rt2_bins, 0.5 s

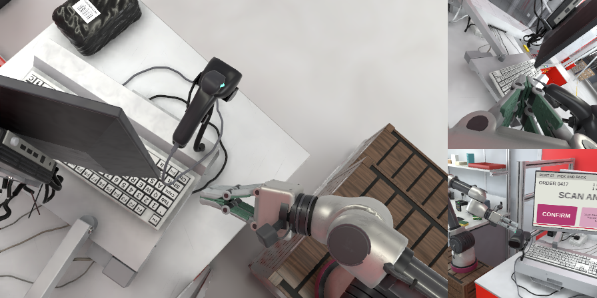R 351 -452 166, 45 -80 -40, -69 -59 41, 0. Camera 407 -380 898, -17 -16 -97, -70 72 0

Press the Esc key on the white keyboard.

0 187 99 84 142 158 159 255
